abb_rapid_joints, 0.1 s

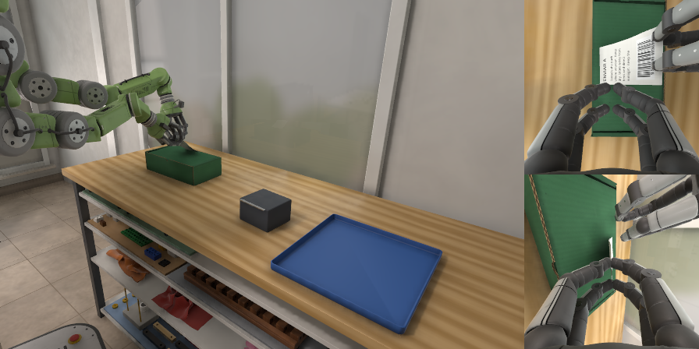R joints -40 -2 68 33 -5 -62 44, 629 163 152, 74 24 -63, 60 19 78, 0, tips 19 -6 145, 18 5 146, -18 7 145, -18 -3 145. L joints 14 42 23 39 68 -128 53, 675 247 137, 10 -36 -93, -96 -26 0, 2, tips 19 9 147, 18 -9 147, -18 -10 147, -18 10 147. Torso joints 733. Base. Camera 95 -1063 508, 58 73 -36, 79 -61 3
T_ROB_R: MoveAbsJ [-39.7,-2.1,68.4,33.3,-4.7,-61.8,44.4], vmax, fine, tool0;
T_ROB_R: g_MoveTo 0.0;
T_ROB_R: Set_thumb [18.9,-5.7,145.3];
T_ROB_R: Set_index [18.4,4.5,145.6];
T_ROB_R: Set_middle [-18.4,7.0,144.9];
T_ROB_R: Set_ring [-18.4,-3.4,145.5];
T_ROB_L: MoveAbsJ [13.7,41.7,23.0,39.2,68.2,-128.2,52.7], vmax, fine, tool0;
T_ROB_L: g_MoveTo 2.5;
T_ROB_L: Set_thumb [18.8,9.0,147.0];
T_ROB_L: Set_index [18.4,-9.5,146.7];
T_ROB_L: Set_middle [-18.4,-10.2,147.1];
T_ROB_L: Set_ring [-18.4,9.6,147.0];
Set_torso [733.0];
Set_base [0.0,0.0,0.0];

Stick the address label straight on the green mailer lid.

T_ROB_R: MoveAbsJ [-40.5,-5.9,67.4,36.4,-9.3,-57.1,46.0], vmax, fine, tool0;
T_ROB_R: g_MoveTo 0.4;
T_ROB_R: Set_thumb [18.6,13.2,134.4];
T_ROB_R: Set_index [18.4,-25.2,125.9];
T_ROB_R: Set_middle [-18.4,-19.0,129.9];
T_ROB_R: Set_ring [-18.4,26.2,125.7];
T_ROB_L: MoveAbsJ [11.3,45.5,19.8,37.0,65.3,-124.1,51.6], vmax, fine, tool0;
T_ROB_L: g_MoveTo 2.3;
T_ROB_L: Set_thumb [18.8,9.2,147.0];
T_ROB_L: Set_index [18.4,-9.2,146.9];
T_ROB_L: Set_middle [-18.4,-9.9,147.5];
T_ROB_L: Set_ring [-18.4,10.0,146.8];
Set_base [-0.1,0.0,0.0];
